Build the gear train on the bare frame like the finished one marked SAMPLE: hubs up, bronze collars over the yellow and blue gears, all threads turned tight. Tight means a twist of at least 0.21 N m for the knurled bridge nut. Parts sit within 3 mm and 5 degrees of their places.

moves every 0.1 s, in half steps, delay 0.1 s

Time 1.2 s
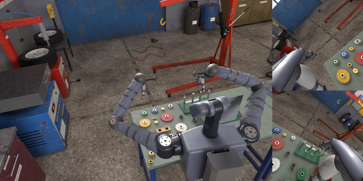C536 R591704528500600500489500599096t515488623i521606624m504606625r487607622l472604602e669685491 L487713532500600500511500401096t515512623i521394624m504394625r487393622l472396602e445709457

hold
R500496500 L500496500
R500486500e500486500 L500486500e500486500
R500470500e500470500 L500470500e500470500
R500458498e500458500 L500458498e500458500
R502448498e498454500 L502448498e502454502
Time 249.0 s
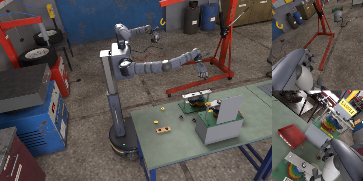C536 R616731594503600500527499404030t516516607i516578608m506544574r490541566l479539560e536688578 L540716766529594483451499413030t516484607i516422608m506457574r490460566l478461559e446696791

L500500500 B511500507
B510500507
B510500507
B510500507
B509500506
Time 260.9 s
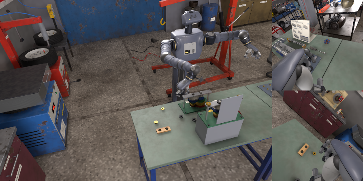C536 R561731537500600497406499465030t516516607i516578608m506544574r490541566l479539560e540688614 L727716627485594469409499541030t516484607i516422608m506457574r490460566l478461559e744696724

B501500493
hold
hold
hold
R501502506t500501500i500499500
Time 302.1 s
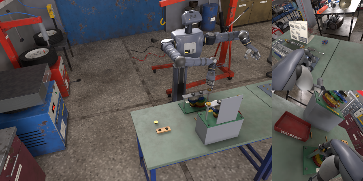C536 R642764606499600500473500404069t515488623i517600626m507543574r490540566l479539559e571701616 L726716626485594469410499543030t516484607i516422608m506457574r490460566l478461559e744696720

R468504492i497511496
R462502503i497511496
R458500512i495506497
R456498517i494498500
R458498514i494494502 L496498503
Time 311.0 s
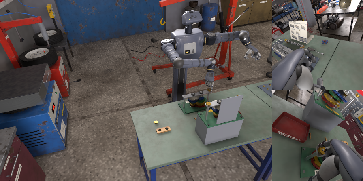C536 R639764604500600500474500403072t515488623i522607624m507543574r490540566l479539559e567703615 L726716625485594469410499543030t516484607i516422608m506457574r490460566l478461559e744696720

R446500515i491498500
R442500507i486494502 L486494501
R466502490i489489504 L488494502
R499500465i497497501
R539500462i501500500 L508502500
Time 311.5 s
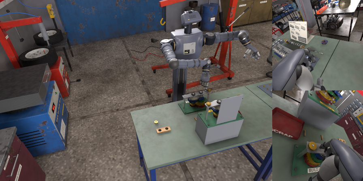C536 R628764603500600500472500404071t515488623i513604624m507543574r490540566l479539559e558704614 L724715625485594469410500543030t516484607i516422608m506457574r490460566l478461559e744696720

R566500473i502502499 L510504500
R567500499
R552498525
R516498529i500501500
R483502520
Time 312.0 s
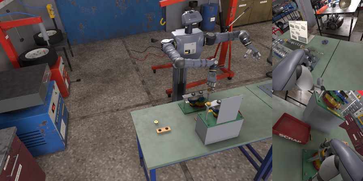C536 R643764602499600500472500404071t515488623i515605623m507543574r490540566l479539559e570704616 L726716625485594469410499543030t516484607i516422608m506457574r490460566l478461559e744696720

R467504508
R464502503
R461502508i497499500
R456500513i495498500 L494498501
R447500512i491497501
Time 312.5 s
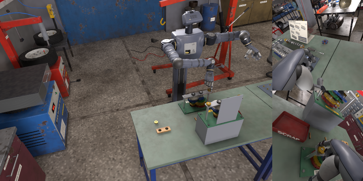C536 R638764604500600500475500403074t515488623i526610623m507543574r490540566l479539559e565703615 L727716625484594469410499543030t516484607i516422608m506457574r490460566l478461559e744696720

R447500508i489491503 L488494502
R471500489i494490503
R500500467i498498501
R513500471i501501500 L510502500
hold
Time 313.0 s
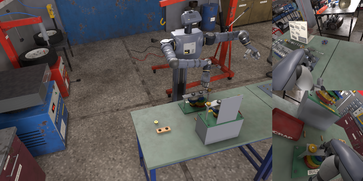C536 R630764601500600500472500404070t515488623i513604624m507543574r490540566l479539559e558703614 L725716625485594469410500543030t516484607i516422608m506457574r490460566l478461559e744696720

hold
hold
hold
L500502500
hold
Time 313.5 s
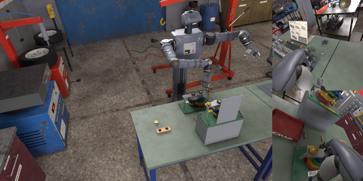C536 R630764601500600500472500404071t515488623i515605624m507543574r490540566l479539559e559702614 L725715625485594469410500543030t516484607i516422608m506457574r490460566l478461559e744696720

R500500500e498508500 L500500498
hold
R496500501
R497500496t500512501i500493501 L498500500
R498500492500496500500t500516500i500488501
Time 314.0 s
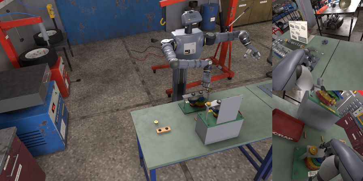C536 R630764601500600500472500404071t515488623i515605624m507543574r490540566l479539559e558703614 L725716625485594469410499543030t516484607i516422608m506457574r490460566l478461559e744696720

R499500486500488500500t500515498i500488501
R499500484500478500500t500512492i500487493
R497500484500470500500t501513484i500487486
R501498485500464498500i501488483
R503498485500462498500t500508490i501491488
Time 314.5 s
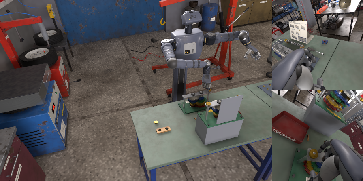C536 R630764597499600500490500400034t516513613i515582616m507543574r490540566l479539559e554702614 L725716625485594469410499543030t516484607i516422608m506457574r490460566l478461559e744696720

R506498487500460500500t499502499i500499500m500500499
R508498488500462500500t500500499i500499499m500501500
R510498488500466498500t500502499i500498499
R508498488500472498500t501505497i501494496m500500499r500500499l500500499
R504498491500480498500t500500499i500500499m499500500r499500500l501500500
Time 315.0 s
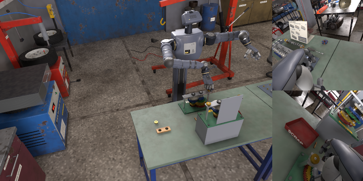C536 R632763593500600500525500403027t516518607i516576608m507544574r490540566l479539559e547700614 L725716625485594469410499543030t516484607i516422608m506457574r490460566l478461559e744696720

R505500495500488500500t500501500i500499500
Ri500501500m500500501r500500501l500500501
hold
hold
hold
hold
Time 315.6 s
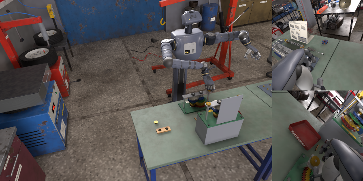C536 R633763592500600500532500405024t516520607i516574607m506544574r490540566l478539560e545699614 L725716625485594469410499543030t516484607i516422608m506457574r490460566l478461559e744696720

R498504500
R498512500
R500518500
R500522500
R500518500
hold
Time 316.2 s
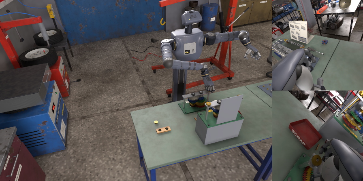C536 R633767592500600500532500405024t516520607i516574607m506544574r490540566l478539560e545701614 L725716625485594469410499543030t516484607i516422608m506457574r490460566l478461559e744696720

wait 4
R500498502
hold
hold
hold
R500502500t501507500i501493501
R502504500502500498500t501511500i501489501
Rt501512500i501489501
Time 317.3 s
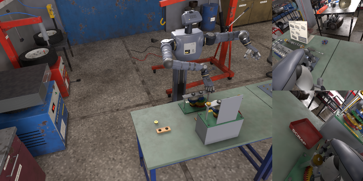C536 R633768592500600500532500405023t516521607i517573607m506544574r490540566l478539560e545702614 L725716625485594469410499543030t516484607i516422608m506457574r490460566l478461559e744696720

R500502500500500500500i501488500
R498502500t500503497i501493496m500500499r500500499l501500499
Rt501512493i503486491m500500497r500500497l501500497
Rt502520489i504480486
Rt502519491i504481489m500500497r500500497l501500497
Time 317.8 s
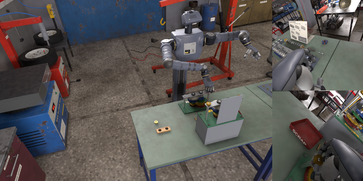C536 R633768592500600500532500405013t517526606i517565608m506544573r490540565l479539559e545702614 L725716625485594469410499543030t516484607i516422608m506457574r490460566l478461559e744696720

Rt503522490i504479489m500500497r500500497l501500497
Rm500500497r500500497
Rm500500497r500500497l500500498
Rm500500497r500500497l500500498
hold
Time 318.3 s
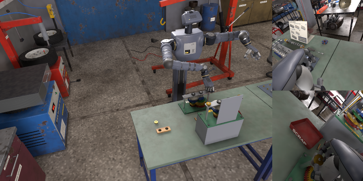C536 R633768592500600500532500405011t517528606i517565607m506544568r490540561l479539555e545702614 L725716625485594469410499543030t516484607i516422608m506457574r490460566l478461559e744696720

Rm500500497r500501498l500501498
hold
Rm500500497r499501498
hold
Rm500501498r500501499l500501499
hold
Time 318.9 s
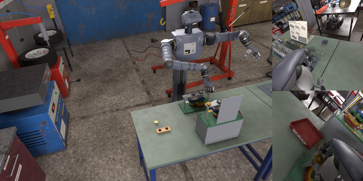C536 R633768592500600500532500405012t517528606i517565607m506544563r490541557l479540552e545702614 L725716625485594469410499543030t516484607i516422608m506457574r490460566l478461559e744696720

hold
Ri505478488r499501499l500501499
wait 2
R500500502500510500500
R502500502500520500500
R502498502500522500500
R502498502500522500500
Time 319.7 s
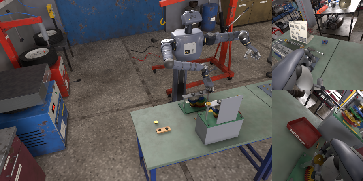C536 R633768592500600500523500403012t516528606i518565607m506545563r490542556l478542551e547703614 L725716625485594469410499543030t516484607i516422608m506457574r490460566l478461559e744696720

R500500500500514500500
R500500500
R500500500500502500500
hold
R500500500500502500500
R500500500500510500500
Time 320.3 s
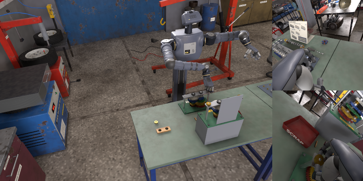C536 R633768593501600500515500401012t514528606i517565607m506545563r490542556l478542551e550703614 L725716625485594469410499543030t516484607i516422608m506457574r490460566l478461559e744696720

R500500500500520500500
R500500500500524500500
R500500500500524500500
hold
R498498500500506502500
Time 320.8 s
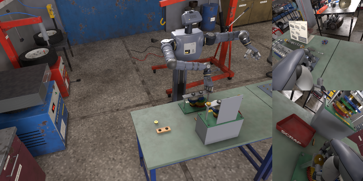C536 R634768593501600500500500400012t513528606i518565607m506545563r490542556l478542551e553704614 L725716625485594469410499543030t516484607i516422608m506457574r490460566l478461559e744696720

hold
R498500500500502500500t508521489r500501500
hold
R498500500500512500500
R498500500500522500500
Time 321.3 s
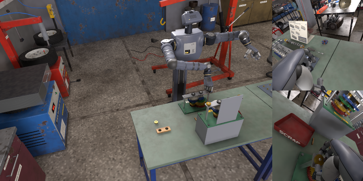C536 R633768593501600500497500400012t514528606i518565607m506545563r490543556l478542551e554704614 L725716625485594469410499543030t516484607i516422608m506457574r490460566l478461559e744696720

R498500500500524500500
R498500500500522500500
R498500500500516500500
hold
hold
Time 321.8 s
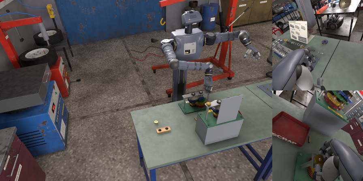C536 R634768593501600500481500402012t513528606i518565607m506545563r490543556l478542551e558705614 L725716625485594469410499543030t516484607i516422608m506457574r490460566l478461559e744696720

R496498501t507517493i503483492
Rt502506498i501493498
R494496501t500499500i500500501
Rt500498500i500502500
Rt500496500i500502499
Rt499495501i499503499
Rt501492501i499507499m500499505r500500503l500498504
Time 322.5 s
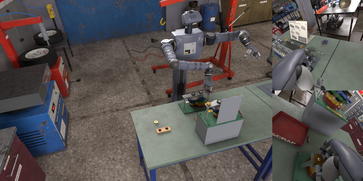C536 R633768593500600500480500402016t513526607i517568608m506545563r490543556l478542551e558705614 L725716625485594469410499543030t516484607i516422608m506457574r490460566l478461559e744696720

Rt502495499m500498507r500499504l500499503
Rt503498499m500498508r500498507l501498506
R502500500t503506499i500495500m500500508r500498508l501499506 L502500502
R502500500t503512500i502488501
R504502499
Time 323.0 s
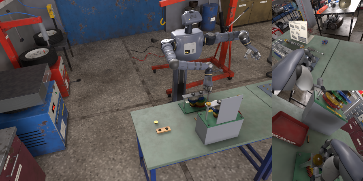C536 R633768593501600500480500402023t515520607i516574607m506542571r490541563l479539557e558705614 L726716625485594469410499543030t516484607i516422608m506457574r490460566l478461559e744696720

Rt501509500i501488500
Rt500500498i500496497m500500499r500500499
Rt501509495i502488493m500500497r500500497l500500498
R500504500500500502500t502518490i504481487 L500500498
Rt503520491i504481488m500500497r500500497l501500497
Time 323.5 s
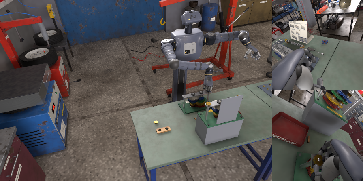C536 R633768592501600500480500402014t516525606i517565608m506543573r490540565l479539559e558705614 L726716625485594469410499543030t516484607i516422608m506457574r490460566l478461559e744696720

Rt502519492i502482491m500500497r500500497
Rt502517493i499483492m500500497l501501498
Rt502519492i500481491m500500497r500500497l501501498
Rt503521490i501479488m500500497l500500498 L498500498
Rm500500497r500501497l500500498
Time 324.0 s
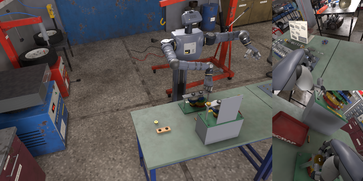C536 R634768593500600500480500402011t517528606i519565607m506543569r490540561l479540555e559705614 L726716625485594469410499543030t516484607i516422608m506457574r490460566l478461559e744696720

Rt502519491i501480489m500500497l500500498
Rt502516493i502482491m500500497r500501497l500501498
Rt502519491i503481489l500501498
R496500499t502518492i502481490m500501498r500501498
Rt502519491i501480489l500501499
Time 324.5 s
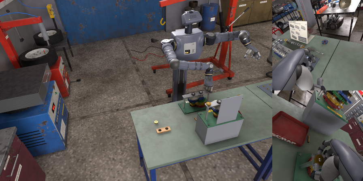C536 R633768593500600500480500402011t518528606i521564607m507544564r490541557l478541552e559705614 L725716625485594469410499543030t516484607i516422608m506457574r490460566l478461559e744696720

Rt502521489i504479488r500501499
Rr500502499
hold
hold
hold
R490500502500510500500
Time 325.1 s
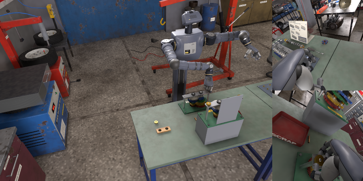C536 R634768592500600500481500402011t518528606i518564607m506545563r490543556l478542551e559705614 L726716625485594469410499543030t516484607i516422608m506457574r490460566l478461559e744696720

R486500503500520500500
R486500503500524500500
R486500503500524500500
R486500503500518500500
hold
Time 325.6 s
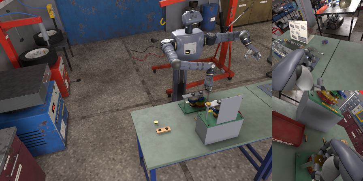C536 R634768592500600500466500406011t516528606i518565607m506545563r490543556l478542551e562706615 L726716625485594469410499543030t516484607i516422608m506457574r490460566l478461559e744696720

hold
R484500503
hold
R486500503500514500500
R486500503500522500500
R487500505500526500500
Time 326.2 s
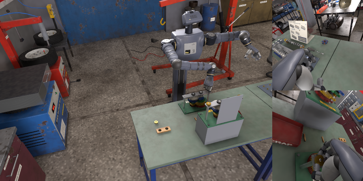C536 R634768592500600500460500408011t515528606i518565607m506545563r490543556l478542551e563706615 L726716625485594469410499543030t516484607i516422608m506457574r490460566l478461559e744696720

R487500505500526500500
R487500505500518500500
R485500505500510500500
hold
hold
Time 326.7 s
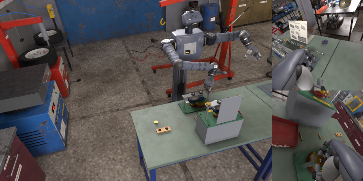C536 R634768592500600500449500414011t514529606i518565607m506545563r490543556l478542551e566707616 L726716625485594469410499543030t516484607i516422608m506457574r490460566l478461559e744696720

R485500505500514500500
R485500507500524500500e513492502
R485500507500528500500e519490502
R485500507500526500500t507521489e517492503
R489500506500518498500e506492501
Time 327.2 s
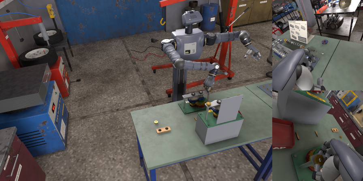C536 R633768593500600500438500422011t515528606i518565607m506545563r490543556l478542551e569706616 L726716625485594469410499543030t516484607i516422608m506457574r490460566l478461559e744696720

L496498503
R496500503 L498498502
hold
R494500503500502500500t504517493i503483492
R496500503t502506498i501494498
